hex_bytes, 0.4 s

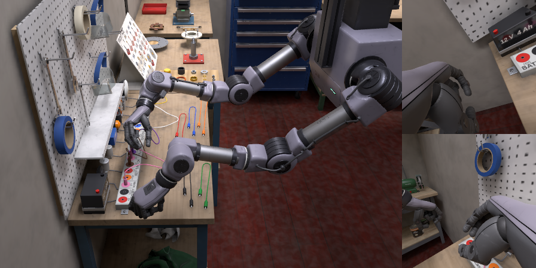R -195 822 1151, 30 71 -64, -78 -21 -59, 22, tips 15 28 124, 22 65 125, 5 65 125, -11 40 66, -27 38 60. L -159 915 914, 1 100 0, 95 -1 30, 10, tips 16 -29 108, 22 -64 109, 5 -43 74, -11 -40 66, -27 -38 59. Base. Camera 1000, 0 56 83, 100 0 0

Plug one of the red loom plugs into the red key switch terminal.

800800800800800800C36800800800800800800800800800800800800800800800800800800800800800E5480080080080080080080080080080080080080080080063D2927E3
